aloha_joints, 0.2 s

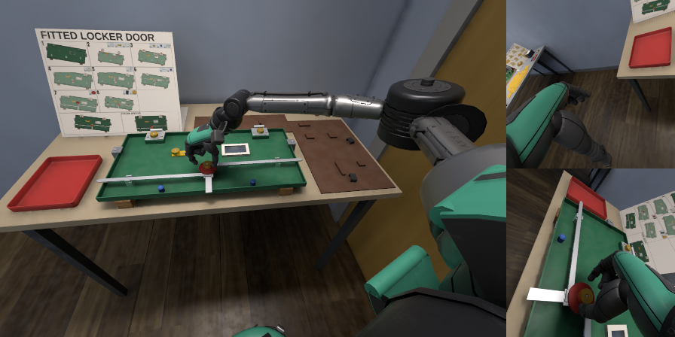R joints 91 51 -97 92 92 -42 -10, 565 -152 77, 0 0 -100, 66 75 0, 27, tips 12 16 125, 15 72 125, 6 43 74, -10 40 66, -22 39 60. L joints 70 106 -49 131 78 -73 51, 399 398 260, 1 0 -100, -94 -34 -1, 96, tips 15 12 123, 21 -106 124, 4 -106 125, -13 -107 122, -28 -104 102. Torso joints 266. Base. Head -30 40. Camera 118 -43 498, 60 -38 -70, -49 -87 5
[1.223, 1.846, -0.857, 2.283, 1.353, -1.267, 0.896, 1.00, 0.015, 0.012, 0.123, 0.021, -0.106, 0.124, 0.004, -0.106, 0.125, -0.013, -0.107, 0.122, -0.028, -0.104, 0.102, 1.582, 0.888, -1.700, 1.598, 1.613, -0.733, -0.180, 0.28, 0.012, 0.016, 0.125, 0.015, 0.072, 0.125, 0.006, 0.043, 0.074, -0.010, 0.040, 0.066, -0.022, 0.039, 0.060, 0.266, 0.000, 0.000, 0.000, -0.518, 0.692]

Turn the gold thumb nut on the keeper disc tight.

[1.222, 1.844, -0.857, 2.282, 1.352, -1.268, 0.896, 1.00, 0.015, 0.012, 0.123, 0.021, -0.106, 0.124, 0.004, -0.106, 0.125, -0.013, -0.107, 0.122, -0.028, -0.104, 0.102, 1.585, 0.867, -1.703, 1.606, 1.588, -0.731, -0.138, 0.27, 0.018, 0.018, 0.125, 0.015, 0.072, 0.125, 0.006, 0.043, 0.075, -0.010, 0.040, 0.066, -0.021, 0.039, 0.060, 0.266, 0.000, 0.000, 0.001, -0.517, 0.691]
